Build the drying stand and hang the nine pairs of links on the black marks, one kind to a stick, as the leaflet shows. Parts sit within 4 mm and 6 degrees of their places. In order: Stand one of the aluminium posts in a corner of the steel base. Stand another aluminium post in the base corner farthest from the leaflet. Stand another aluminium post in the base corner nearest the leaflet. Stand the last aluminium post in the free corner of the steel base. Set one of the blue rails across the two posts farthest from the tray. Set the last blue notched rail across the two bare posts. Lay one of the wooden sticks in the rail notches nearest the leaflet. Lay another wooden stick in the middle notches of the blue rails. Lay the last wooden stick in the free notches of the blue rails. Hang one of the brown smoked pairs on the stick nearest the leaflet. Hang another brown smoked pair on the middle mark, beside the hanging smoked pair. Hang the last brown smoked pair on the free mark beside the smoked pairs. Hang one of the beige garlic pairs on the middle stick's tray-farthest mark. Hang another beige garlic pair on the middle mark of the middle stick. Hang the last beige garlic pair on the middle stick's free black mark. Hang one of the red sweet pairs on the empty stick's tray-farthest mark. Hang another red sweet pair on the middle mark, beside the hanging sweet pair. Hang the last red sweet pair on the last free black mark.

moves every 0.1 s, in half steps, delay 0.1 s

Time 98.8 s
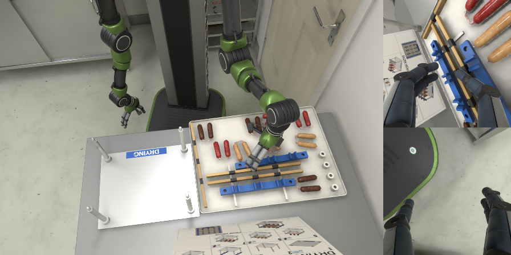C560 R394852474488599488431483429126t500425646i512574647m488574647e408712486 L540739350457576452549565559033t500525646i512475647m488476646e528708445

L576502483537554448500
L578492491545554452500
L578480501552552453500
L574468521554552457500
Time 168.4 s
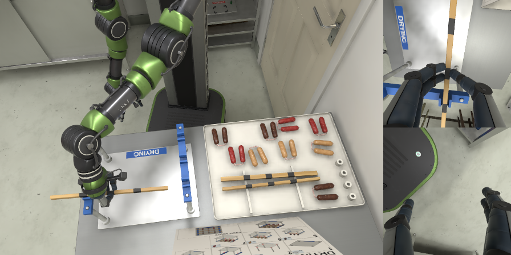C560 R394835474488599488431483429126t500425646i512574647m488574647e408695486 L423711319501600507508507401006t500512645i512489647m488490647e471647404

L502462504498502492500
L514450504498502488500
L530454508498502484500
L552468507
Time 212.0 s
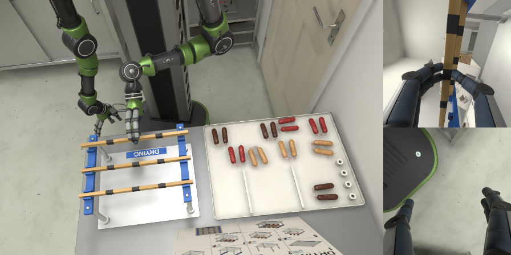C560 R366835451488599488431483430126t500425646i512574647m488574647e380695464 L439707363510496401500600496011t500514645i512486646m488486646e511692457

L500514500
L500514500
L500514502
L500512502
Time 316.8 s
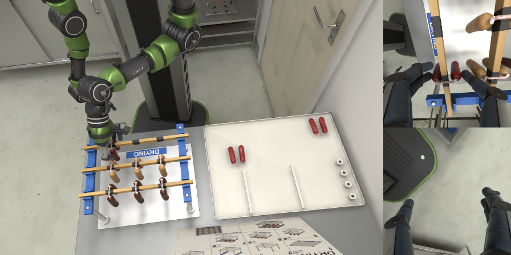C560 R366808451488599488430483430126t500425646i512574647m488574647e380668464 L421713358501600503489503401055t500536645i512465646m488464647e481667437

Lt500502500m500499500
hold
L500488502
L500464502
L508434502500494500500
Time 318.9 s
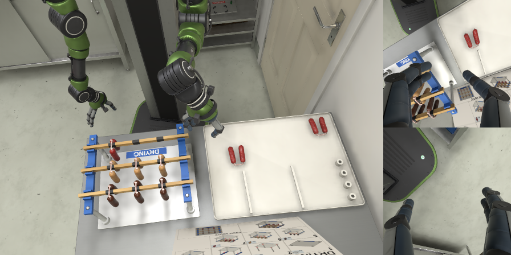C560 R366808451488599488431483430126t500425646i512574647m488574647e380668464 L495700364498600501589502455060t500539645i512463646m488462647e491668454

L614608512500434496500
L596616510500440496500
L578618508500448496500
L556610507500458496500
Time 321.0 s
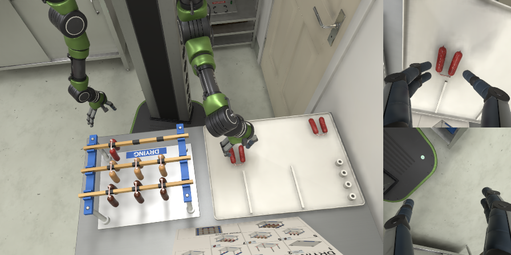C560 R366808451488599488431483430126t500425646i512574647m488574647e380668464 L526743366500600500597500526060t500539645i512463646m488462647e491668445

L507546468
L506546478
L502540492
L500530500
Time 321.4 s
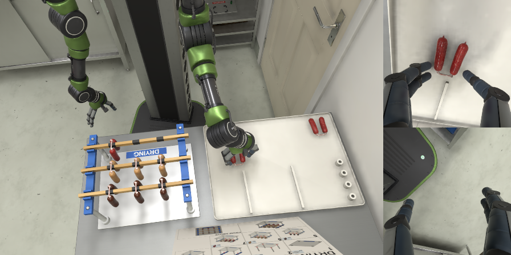C560 R366808451488599488431483430126t500425646i512574647m488574647e380668464 L528751361501600501597499525060t500539645i512463646m488462647e492668437

L500522502
hold
hold
L500500502
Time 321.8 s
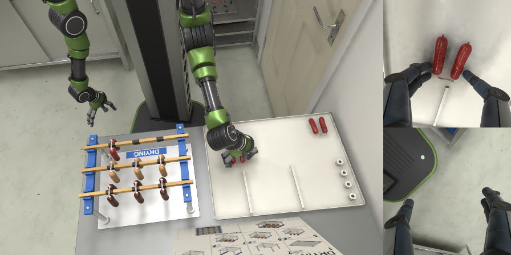C560 R366808451488599488431483430126t500425646i512574647m488574647e380668464 L528754361501600500597499525060t500539645i512463646m488462647e493667435

hold
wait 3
L498500502
hold
L498498502
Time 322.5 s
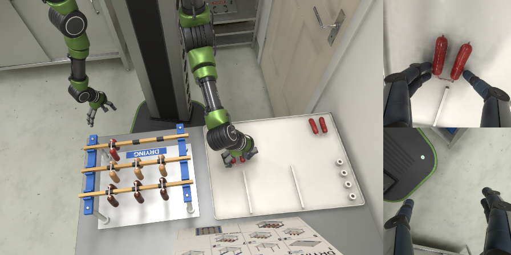C560 R366808451488599488431483430126t500425646i512574647m488574647e380668464 L528755361501600500597499525060t500539645i512463646m488462647e493667435

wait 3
Lt500495500i500505500m500505500
hold
Lm500505500
Lt500501500i500500501m500505500
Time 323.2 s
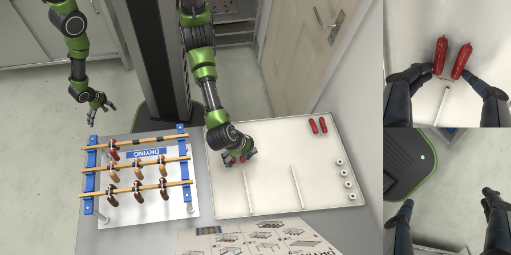C560 R366808451488599488431483430126t500425646i512574647m488574647e380668464 L527755361501600501597499525054t500536645i512465646m488465647e493668435

Lt500499500i500501500m500501500
Lt500498500i500502500
L500474502
L500428502
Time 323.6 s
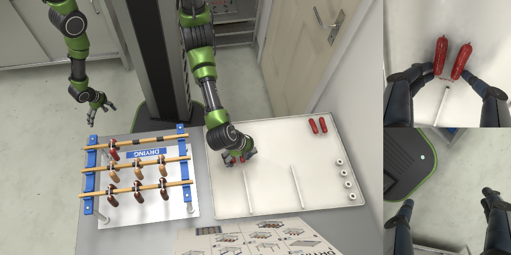C560 R366808451488599488431483430126t500425646i512574647m488574647e380668464 L527755361501600501597499525053t500536645i512465647m488468647e493668435

L498384500498504500500
L496358502500508500500
L488350502500518500500
L474350503500530500500
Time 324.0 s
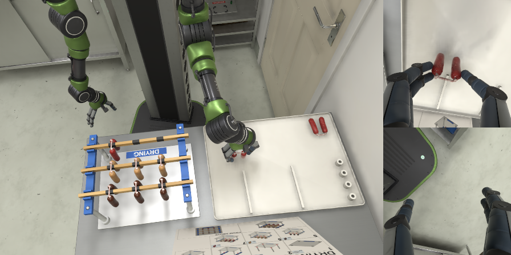C560 R366808451488599488431483430126t500425646i512574647m488574647e380668464 L527739361501600500597499523052t500535645i512465647m488467647e492668440

L454356501498542500500
L432366503498550502500
L412376502496556502500
L396390504496562502500
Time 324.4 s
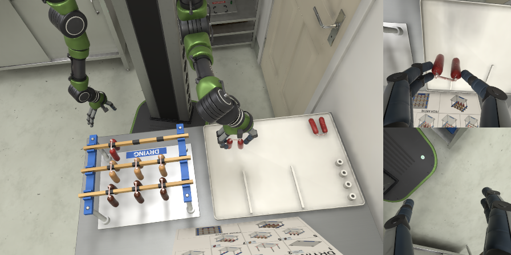C560 R366808451488599488431483430126t500425646i512574647m488574647e380668464 L520714361501600499600499502052t500535645i512465647m488467647e490668446

L384402503496566502500
L374416503498570504500
L366426501498570504500
L360438501498572504500
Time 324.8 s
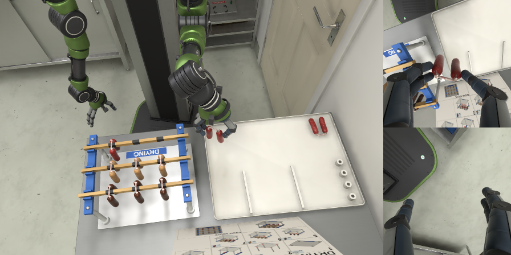C560 R366808451488599488431483430126t500425646i512574647m488574647e380668464 L501696361499600497594500465052t500535645i512465647m488467647e490668451

L356448501496570504500
L352458501496570506500
L350468501498568506500
L348480501500564506500
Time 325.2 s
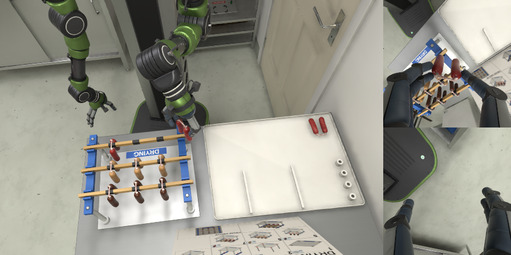C560 R366808451488599488431483430126t500425646i512574647m488574647e380668464 L480688361497600496575500434052t500535645i512465647m488467647e491668449

L354492501500558506500
L364504501500550506500
L384516501500540506500
L406526502500530506500
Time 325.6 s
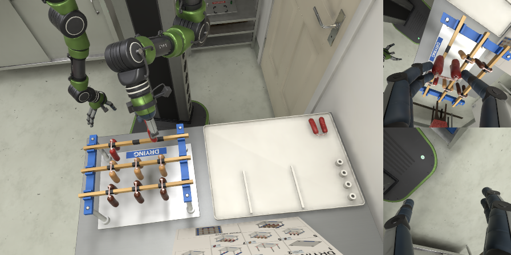C560 R366808451488599488431483430126t500425646i512574647m488574647e380668464 L452685361493600498543501410052t500535645i512465647m488467647e488668443

L434534501498522504500
L460536503498516504500
L480528502
L494516502500504502500
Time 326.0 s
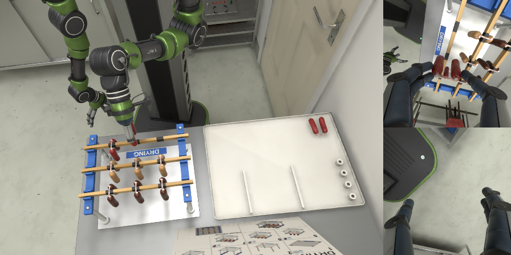C560 R366808451488599488431483430126t500425646i512574647m488574647e380668464 L439690360491600499528502404052t500535645i512465647m488467647e486668441

hold
hold
hold
hold
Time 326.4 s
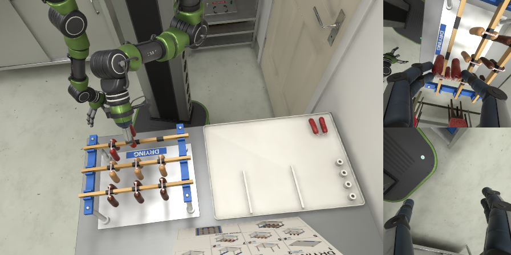C560 R366808451488599488430483430126t500425646i512574647m488574647e380668464 L438692360490600499527502404052t500535645i512465647m488467647e487668442

hold
hold
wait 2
L504516504500500504500
L508536506502500506500
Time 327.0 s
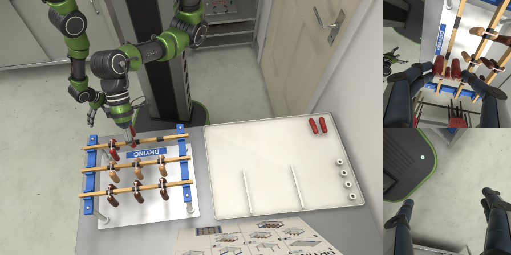C560 R366808451488599488431483430126t500425646i512574647m488574647e380668464 L438692360490599499527502404052t500535645i512465647m488467647e487668442

L510558506
L508570504
L504570504500500502500
L500564502
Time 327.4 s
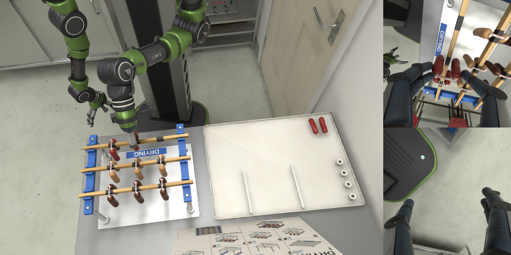C560 R366808451488599488431483430126t500425646i512574647m488574647e380668464 L439700361488599500527504404052t500535645i512465647m488467647e489668445

L500550502
L500538502
L502526502
L502518502
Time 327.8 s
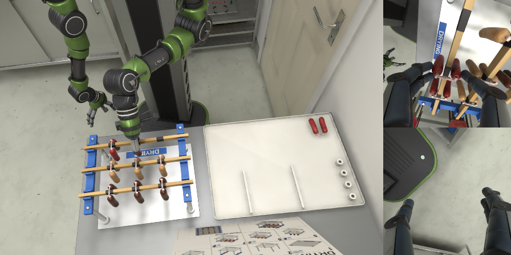C560 R366808451488599488431483430126t500425646i512574647m488574647e380668464 L439710361487599501527504404052t500535645i512465647m488467647e491668447

L502510502
hold
hold
hold
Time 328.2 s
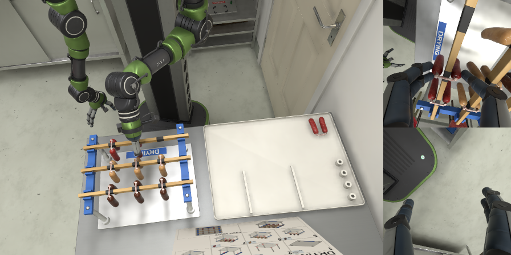C560 R366808451488599488431483430126t500425646i512574647m488574647e380668464 L439713361487599500527504404052t500535645i512465647m488467647e491668447

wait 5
Lt500499500i500501500
Lt500501500i500501500
Lt500502500i500498500m500498500
Lt500503500i500497500m500497500
Lt500503500i500496500m500496500
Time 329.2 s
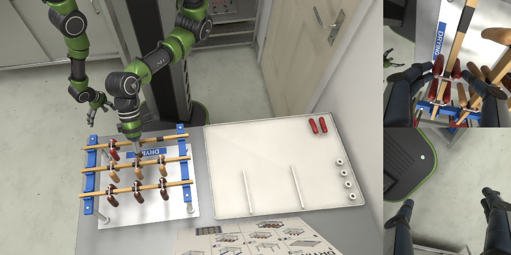C560 R366808451488599488431483430126t500425646i512574647m488574647e380668464 L439713361487599500527504404054t500536645i512465647m488467647e491668448

Li500498500m500496500
hold
hold
L500486502
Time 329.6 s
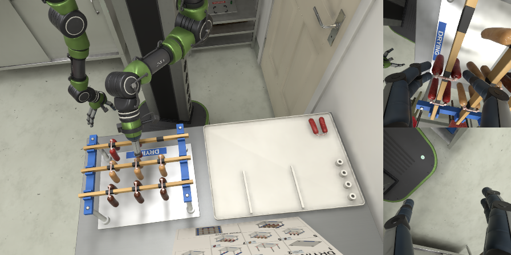C560 R366808451488599488431483430126t500425646i512574647m488574647e380668464 L439713361487599500527504404060t500539645i512462647m488463647e491668448

L500464502
L518442506500494500500
L548432513500484498500
L586442520500472498500
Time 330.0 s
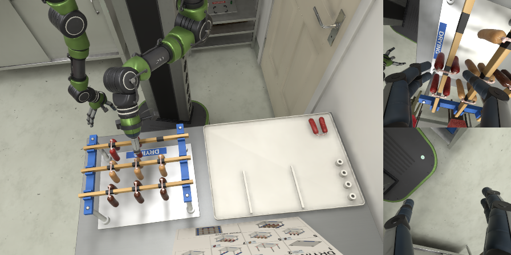C560 R366808451488599488431483430126t500425646i512574647m488574647e380668464 L439708361487599500527504404060t500539645i512462647m488462647e491668447

L621464527500462496500
L645486533502452496500
L655502537502444494500
L657510535502436494500
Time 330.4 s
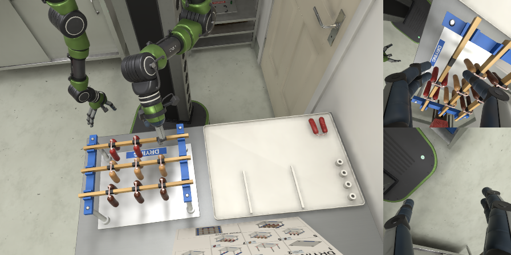C560 R366808451488599488431483430126t500425646i512574647m488574647e380668464 L461701365488599498550504413060t500539645i512462647m488462647e495668455

L655516535502432492500
L655520535504430492500
L655522535504428492500
L655526535504428494500
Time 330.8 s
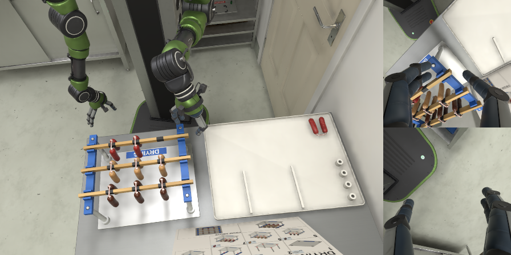C560 R366808451488599488431483430126t500425646i512574647m488574647e380668464 L484703370492600495576503435060t500539645i512462647m488462647e495666466

L655528533504426494500
L655530533506428494500
L655530533506430494500
L655532533506436494500
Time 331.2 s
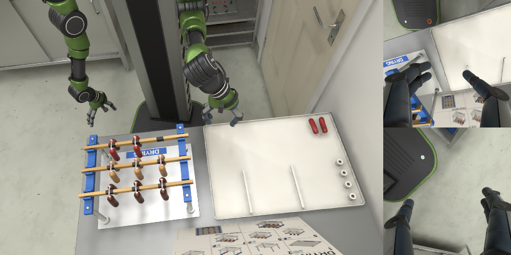C560 R366808451488599488431483430126t500425646i512574647m488574647e380668464 L514708377497600496598502478060t500539645i512462647m488462647e488666468

L655534533506440496500
L655536533506446496500
L655538533506452496500
L655540533504466496500
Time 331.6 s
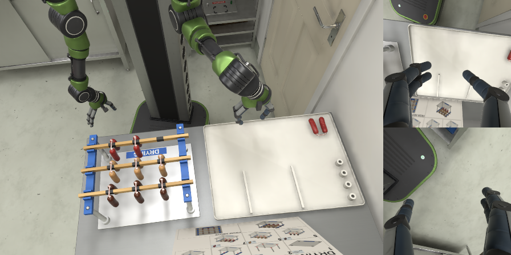C560 R366808451488599488431483430126t500425646i512574647m488574647e380668464 L540714382499600499599501513060t500539645i512462647m488462647e485667459

L655540533502480498500
L655542533
L653544533
L653548533
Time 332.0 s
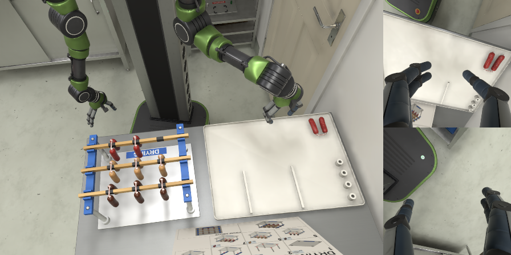C560 R366808451488599488431483430126t500425646i512574647m488574647e380668464 L566721388499600500597501525060t500539645i512462647m488462647e490668447

L651550533
L643552531
L631552527
L613552524
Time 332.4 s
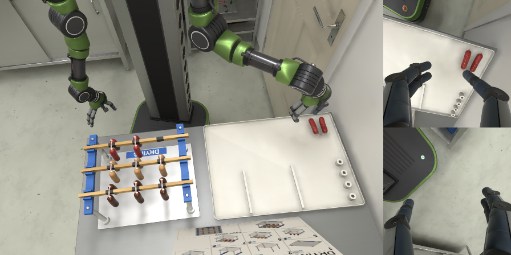C560 R366808451488599488431483430126t500425646i512574647m488574647e380668464 L592730393499600500597501526060t500539645i512462647m488462647e502667438

L592550520
L568546515
L544540509
L522528506
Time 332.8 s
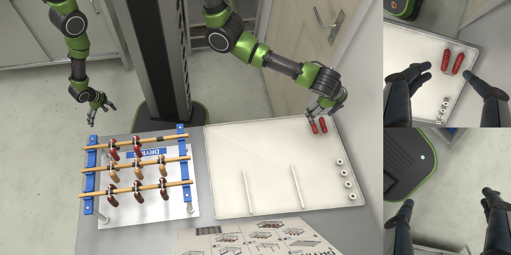C560 R366808451488599488431483430126t500425646i512574647m488574647e380668464 L607739396499600500597501526060t500539645i512462647m488462647e515664433

L508516504
hold
hold
hold
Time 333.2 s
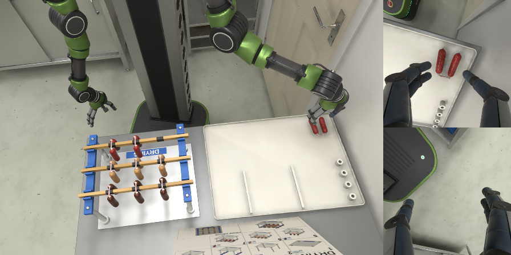C560 R366808451488599488431483430126t500425646i512574647m488574647e380668464 L609742397500600500597500525060t500539645i512462647m488462647e519663431

hold
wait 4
L502510488
L503524474
L505538464
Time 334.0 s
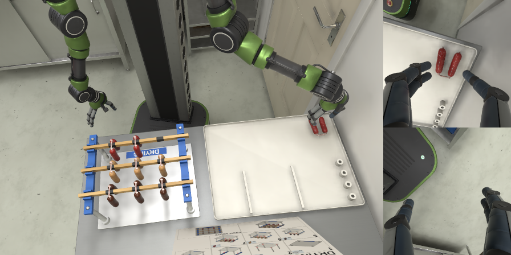C560 R366808451488599488431483430126t500425646i512574647m488574647e380668464 L609743396500600500597500525060t500539645i512462647m488462647e519662431

L505546464
L503546474
L502540486
L498530498
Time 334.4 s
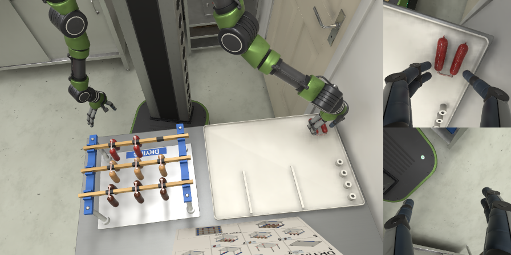C560 R366808451488599488431483430126t500425646i512574647m488574647e380668464 L610751390500600500597500525060t500539645i512462647m488462647e525659426

L498522502
hold
L498504502
hold
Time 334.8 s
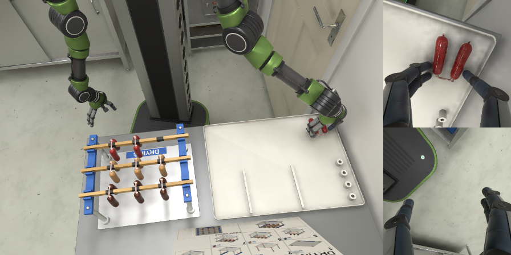C560 R366808451488599488431483430126t500425646i512574647m488574647e380668464 L610754390500600500597500525060t500539645i512462647m488462647e528657424

hold
Lt500496500i500504500m500504500
Lt500495500i500505500m500505500
Li500505500m500505500
Lt500495500i500505500m500505500
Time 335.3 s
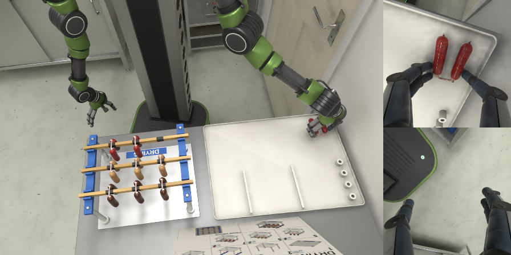C560 R366808451488599488431483430126t500425646i512574647m488574647e380668464 L610755390500600500597500525054t500536645i512465647m488466647e528657424

Lt500499500i500501500m500501500
hold
L498490502
L500448502t500498500i500503500
L496400500500502498500
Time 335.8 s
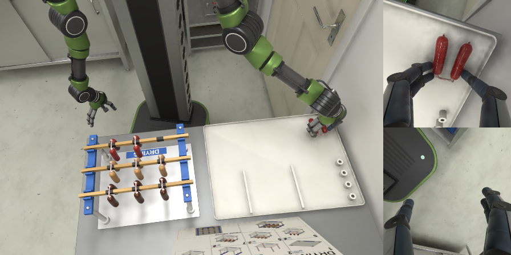C560 R366808451488599488431483430126t500425646i512574647m488574647e380668464 L610754390500600500597500525052t500535645i512465647m488468647e528657424

L484366498500506498500m500501500
L464358497500510500500i500503499
L428372492498518502500
L396394484498526502500
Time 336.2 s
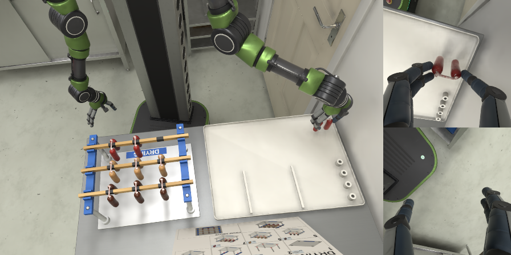C560 R366808451488599488431483430126t500425646i512574647m488574647e380668464 L608735389501600500597499523051t500535646i512465647m488468647e518662429

L370416481498532502500
L357426477498538502500
L351434477498540502500
L349438477498544502500
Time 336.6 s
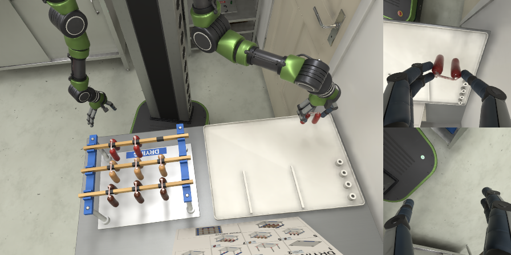C560 R366808451488599488431483430126t500425646i512574647m488574647e380668464 L592721386501600499600499509051t500535646i512465647m488468647e502667438

L349444477498546502500
L349446477496548502500
L349450475496550504500
L349452475496552504500
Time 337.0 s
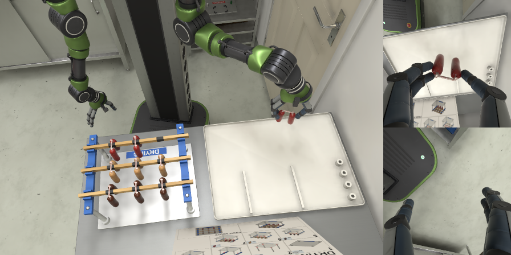C560 R366808451488599488431483430126t500425646i512574647m488574647e380668464 L563709381500600497598499479051t500535646i512465647m488468647e488668449

L347454475498554504500
L347456475498554504500
L345458475496552506500
L345460475496552506500
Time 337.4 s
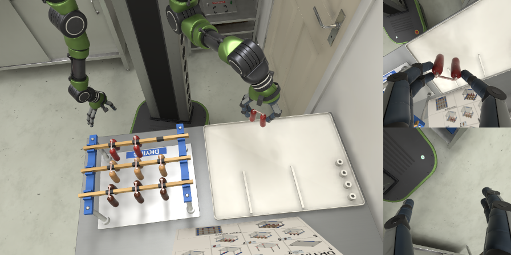C560 R366808451488599488431483430126t500425646i512574647m488574647e380668464 L537701377498600496587500450051t500535646i512465647m488468647e483667460

L345462475498552506500
L345464475498552506500
L345466473498550506500
L343470473498548506500
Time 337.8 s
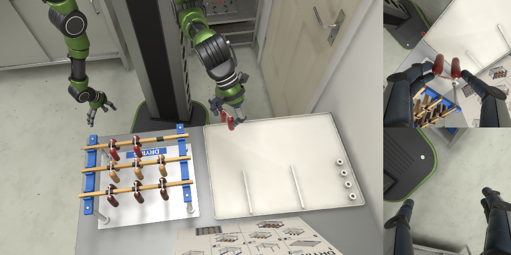C560 R366808451488599488431483430126t500425646i512574647m488574647e380668464 L511694372495600496568500426051t500535646i512465647m488468647e486666467

L343474473500544506500
L345476473500542506500
L353482475500536504500
L363490477498532504500
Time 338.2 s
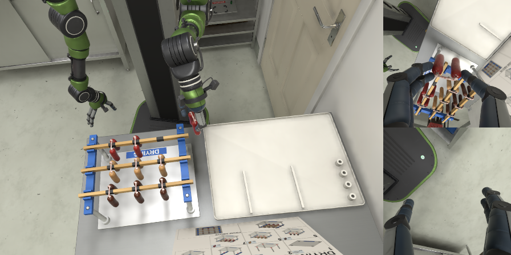C560 R366808451488599488431483430126t500425646i512574647m488574647e380668464 L484689367493600498546501411051t500535646i512465647m488468647e493667463

L382502481500524504500
L404510484500518504500
L434520489500514504500
L458522493
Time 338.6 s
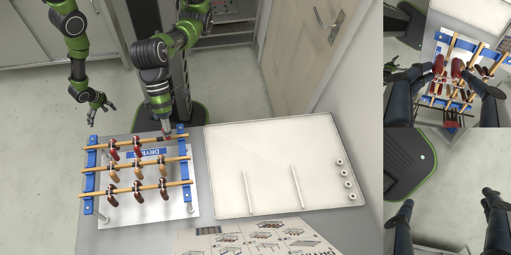C560 R366808451488599488431483430126t500425646i512574647m488574647e380668464 L463689364491600499531501405051t500535646i512465647m488468647e493668454

L480518498
L492508500500502502500
hold
hold
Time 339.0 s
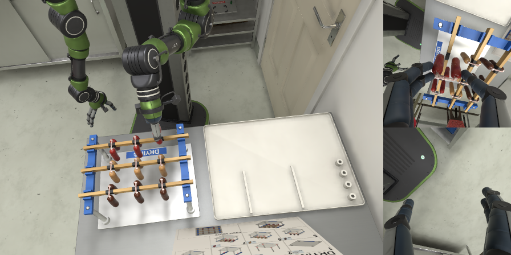C560 R366808451488599488431483430126t500425646i512574647m488574647e380668464 L458692363490600499527502404051t500535646i512465647m488468647e493668453

hold
hold
hold
hold
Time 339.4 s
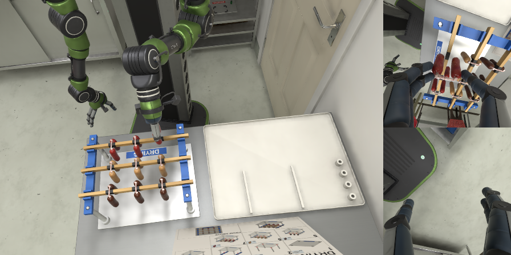C560 R366808451488599488431483430126t500425646i512574647m488574647e380668464 L458692363490599499527502404051t500535646i512465647m488468647e493668452

hold
L506512504498500506500
L510528506498498512500
L510554506498498512500
L506570506
L502574504500500504500
